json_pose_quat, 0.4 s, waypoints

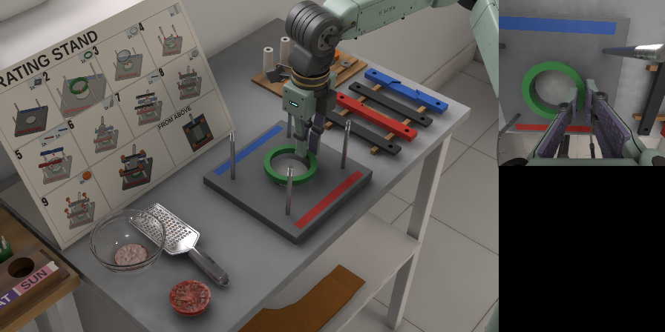R 544 204 60, 0 0 -100, 33 -94 0, 10. Base. Camera -204 772 882, 63 -38 -68, -51 -86 0
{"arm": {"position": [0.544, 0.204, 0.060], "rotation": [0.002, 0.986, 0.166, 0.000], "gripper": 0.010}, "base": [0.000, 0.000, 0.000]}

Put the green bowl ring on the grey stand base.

{"arm": {"position": [0.544, 0.204, 0.058], "rotation": [0.001, 0.986, 0.166, 0.000], "gripper": 0.000}}
